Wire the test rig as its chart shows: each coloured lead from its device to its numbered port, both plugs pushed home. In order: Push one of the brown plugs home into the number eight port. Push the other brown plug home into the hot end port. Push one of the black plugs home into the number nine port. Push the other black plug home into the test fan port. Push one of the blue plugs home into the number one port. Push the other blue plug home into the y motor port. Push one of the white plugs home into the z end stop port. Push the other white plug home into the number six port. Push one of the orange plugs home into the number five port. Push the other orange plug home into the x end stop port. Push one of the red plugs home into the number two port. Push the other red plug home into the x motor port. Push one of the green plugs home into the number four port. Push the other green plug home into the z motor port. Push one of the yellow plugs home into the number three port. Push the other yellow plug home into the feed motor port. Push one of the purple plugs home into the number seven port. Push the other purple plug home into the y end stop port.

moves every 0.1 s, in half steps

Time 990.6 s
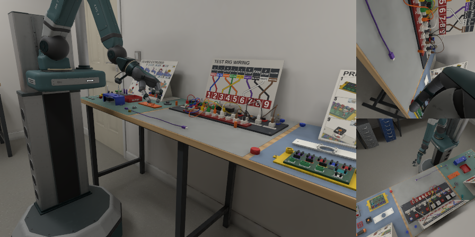C515 R481536457528568432590506543009t515530624i516563625m506543575e406416491

R592518564492478488500
R585536560492478488500
R579554555492482488500
R566566548493484490500
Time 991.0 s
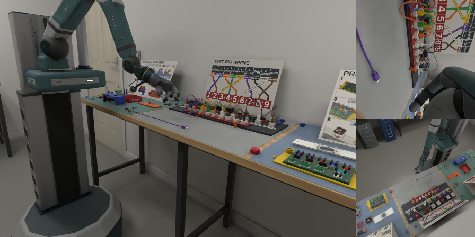C515 R499542469543561434583502556009t515530624i516563625m506543575e419425494

R555570539496488493500
R540562531497492494500
R527548521499494496500
R515526513
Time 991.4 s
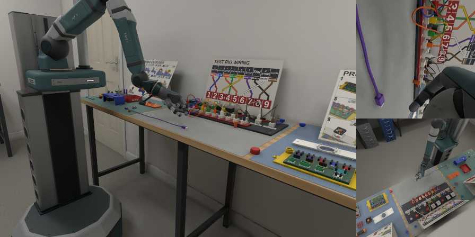C515 R508554475550558435579500561009t515530624i516563625m506543575e431437495

R505508506499498499500
hold
R499500501
hold
hold
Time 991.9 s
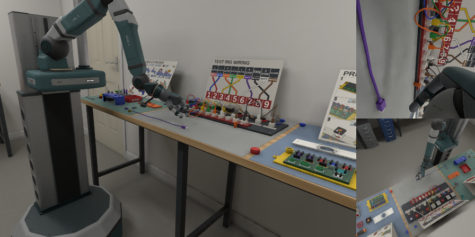C515 R509555476550557435579500561009t515530624i516563625m506543575e432439495

hold
hold
R499500499
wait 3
R498528504t500498500i499502500
R495554507
R497564506t500499500
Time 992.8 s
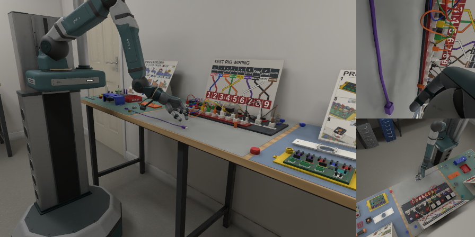C515 R508561477551557436579500562011t515529624i515564625m506544575e435443495

R498554504500500500500i500501500
R499532501
hold
Rt501500500
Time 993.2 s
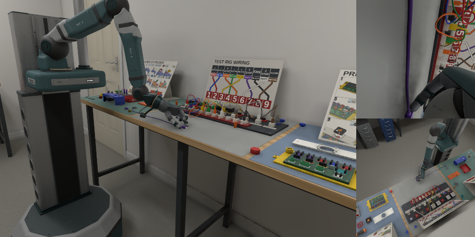C515 R508567477551557436579500562011t514528624i515565625m506544575e438449495

hold
Rt501505500i500497500
hold
Ri500496500
Rt501505500i501495500
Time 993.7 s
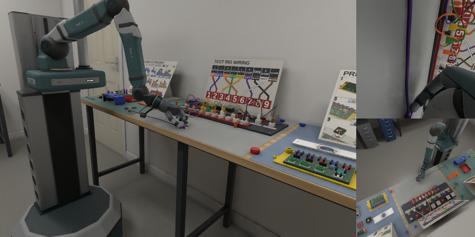C515 R508567477551557436579499562006t514532624i515564626m506544575e438449495

hold
Rt501504500i501494500
Rt501505500i501493500
Ri501492500
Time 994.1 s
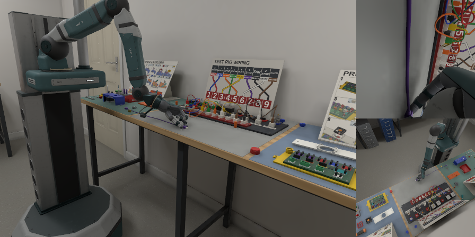C515 R508567477551557436579499562001t515536625i515561627m506544575e438449495

R499504499t501502499i501494498
Rt501507497i502489496m500500498
Rt502513495i503484494m500500497
Rt502514495i503483494m500500497
